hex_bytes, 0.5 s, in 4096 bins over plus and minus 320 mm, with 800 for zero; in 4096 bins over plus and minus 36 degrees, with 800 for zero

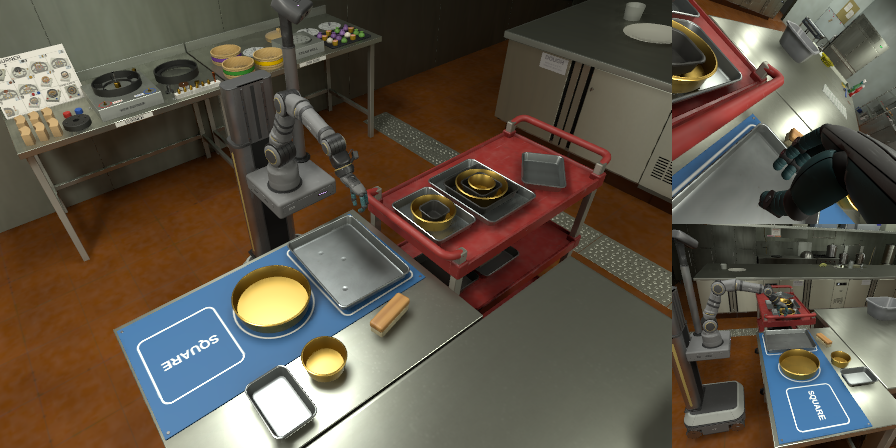R 30 994 1226, 0 100 0, 59 0 -81, 24, tips 13 21 105, 18 58 106, 4 57 105. Base. Camera 1990, -3 66 75, 100 5 0

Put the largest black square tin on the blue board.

9B2595836800800800B4B800800800800800800800800800800800800
